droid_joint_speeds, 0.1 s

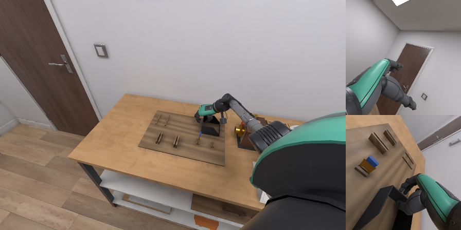R joints 32 39 -6 40 74 -57 -92, 533 -513 63, 20 -19 -96, 70 71 0, 25, tips 15 27 124, 24 67 126, 6 67 125, -10 40 66, -22 39 59. L joints 22 44 54 115 82 -73 47, 381 459 682, 69 -71 -15, -69 -58 -44, 96, tips 15 12 123, 21 -106 124, 4 -106 125, -13 -107 122, -28 -104 102. Torso joints 418. Base. Head -30 41. Camera 76 -42 665, 65 -37 -66, -50 -87 0

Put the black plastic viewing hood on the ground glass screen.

[0.00, 0.00, 0.00, 0.00, 0.00, 0.00, 0.00, 0.84, -0.001, 0.025, 0.000, 0.000, -0.030, 0.000, 0.000, -0.020, 0.000, 0.000, 0.000, 0.000, 0.000, 0.000, 0.000, 0.00, 0.00, 0.00, 0.00, 0.00, 0.00, 0.00, 0.00, 0.000, 0.000, 0.000, 0.000, 0.000, 0.000, 0.000, 0.000, 0.000, 0.000, 0.000, 0.000, 0.000, 0.000, 0.000, 0.000, 0.000, 0.000, 0.00, 0.00, 0.00]
